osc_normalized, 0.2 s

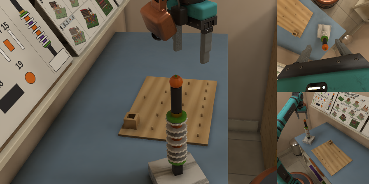R 488 263 1216, 0 0 -100, -74 67 0, 80. Camera 423 1002 1564, 22 -83 -52, -97 -22 -7

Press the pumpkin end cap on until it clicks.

[-0.084, -0.094, 0.033, 0.000, 0.000, 0.000, -0.45]
